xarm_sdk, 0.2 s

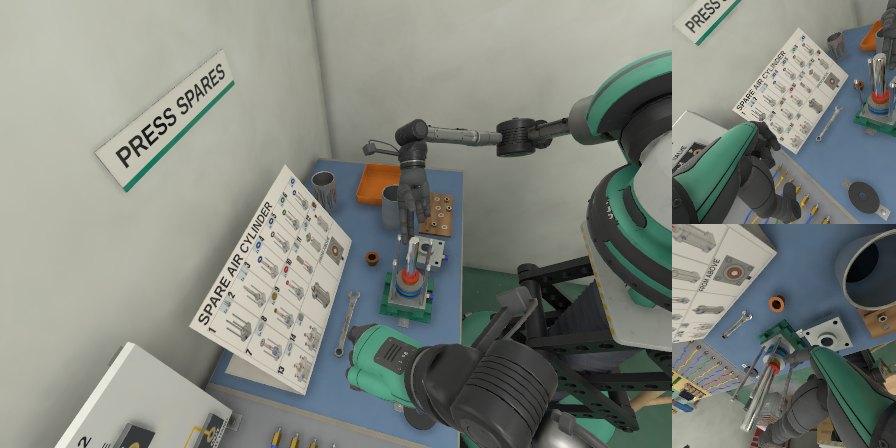R 443 -28 179, -21 98 -4, 0 -4 -100, 96, tips 15 -12 123, 23 106 124, 6 106 125, -9 40 66, -21 39 59. L 439 322 265, 1 0 -100, -91 42 -1, 32, tips 16 -15 108, 16 -79 108, 6 -43 74, -10 -40 66, -21 -39 59. Base. Camera 426 465 729, 25 -63 -74, -96 -26 -10
right.set_servo_cartesian([442.6, -27.6, 179.2, -92.5, 0.5, 12.3])
right.set_gripper_position(850)
right.move_thumb(14.9, -12.2, 122.9)
right.move_index(23.4, 105.8, 124.3)
right.move_middle(6.3, 105.9, 125.2)
right.move_ring(-9.5, 40.0, 66.3)
right.move_little(-21.2, 38.9, 59.4)
left.set_servo_cartesian([439.0, 322.5, 265.3, -179.6, 0.4, -114.6])
left.set_gripper_position(280)
left.move_thumb(15.9, -14.5, 107.6)
left.move_index(15.8, -78.8, 107.7)
left.move_middle(6.3, -43.5, 74.1)
left.move_ring(-9.5, -39.9, 66.1)
left.move_little(-21.4, -39.1, 59.5)
base.move(0.0, 0.0, 0.0)

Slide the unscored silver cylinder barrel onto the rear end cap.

right.set_servo_cartesian([443.1, -33.5, 186.2, -95.1, -1.6, 14.3])
right.move_thumb(14.9, -8.2, 123.9)
right.move_index(23.4, 102.8, 125.3)
right.move_middle(6.3, 102.9, 125.2)
right.move_ring(-9.5, 39.9, 66.4)
right.move_little(-21.0, 38.9, 59.5)
left.move_index(15.5, -78.9, 107.7)
left.move_middle(6.3, -43.5, 74.2)
left.move_ring(-9.6, -39.8, 66.1)
left.move_little(-21.2, -39.1, 59.5)
base.move(0.1, -0.1, 0.0)
